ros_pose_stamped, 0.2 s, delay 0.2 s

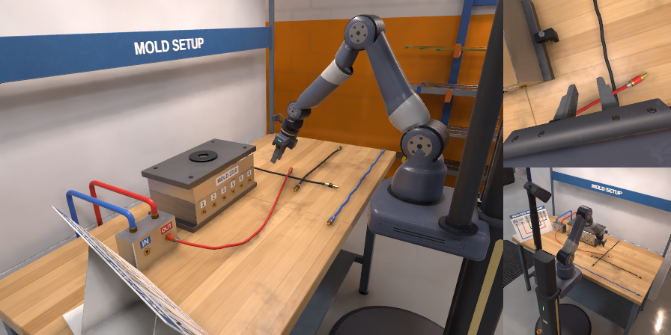R 577 -53 97, 41 -1 -91, -1 -100 0, 34. Base. Camera 0 1064 588, 49 -78 -39, -85 -52 -3
pose: {position: {x: 0.5773, y: -0.0526, z: 0.0973}, orientation: {x: 0.977, y: -0.005, z: 0.211, w: 0.003}}
gripper: {position: 0.0336}
base: {forward: 0.0000, left: 0.0000, turn_left: 0.000}

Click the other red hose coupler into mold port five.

pose: {position: {x: 0.5773, y: -0.0528, z: 0.0973}, orientation: {x: 0.977, y: -0.005, z: 0.211, w: 0.003}}
base: {forward: -0.0001, left: -0.0611, turn_left: -0.001}
